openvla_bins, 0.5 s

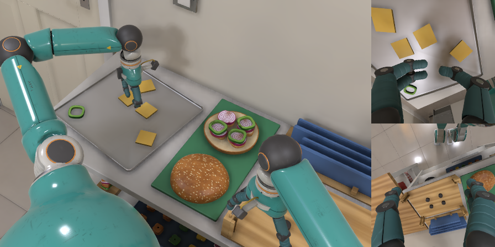R 151 211 1012, -4 67 74, -63 -59 50, 126, tips 0 -75 146, 12 74 147, -12 74 147. L -160 -73 1504, -3 67 74, 36 70 -62, 20, tips 0 19 129, 12 -18 131, -12 -18 131. Base. Camera 1168, 4 -67 -74

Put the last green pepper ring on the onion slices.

128 128 128 128 128 128 255 128 128 128 128 128 128 128 128 128 35 113 142 125 152 156 40 128 128 128 128 128 128 128 128 128 128 128 128
